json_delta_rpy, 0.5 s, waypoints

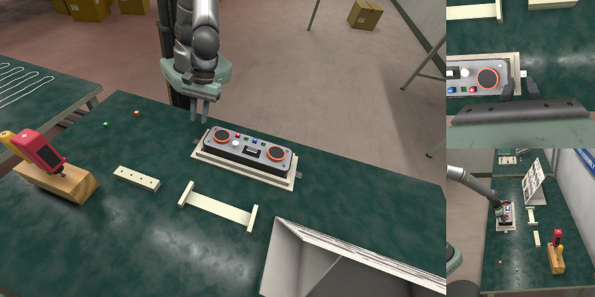R 469 -170 104, 19 -22 -96, -76 -65 0, 26. Base. Camera 933 -393 550, -53 38 -76, 52 85 6

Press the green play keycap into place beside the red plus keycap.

{"arm": {"position": {"x": -128.6, "y": -151.4, "z": -6.0}, "rotation": {"roll": 7.3, "pitch": 6.1, "yaw": 4.8}}}
